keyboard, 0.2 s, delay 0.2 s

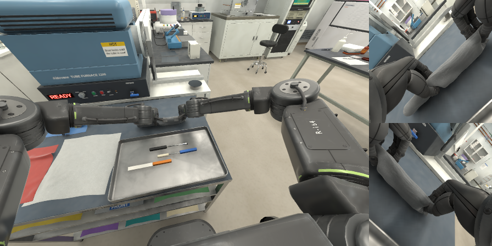R -14 470 492, -6 98 16, -35 -17 92, 1, tips 12 30 105, 18 43 106, 2 42 107, -11 38 102, -23 40 92. L -150 469 466, -1 99 17, 5 17 -98, 14, tips 13 -19 105, 18 -47 106, 3 -45 106, -10 -54 102, -23 -40 92. Base. Camera 505, 0 72 69, 100 0 0

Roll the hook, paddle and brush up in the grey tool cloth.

R> f4 w2 k4 l1 x1 L> a1 f4 w2 k4 x14
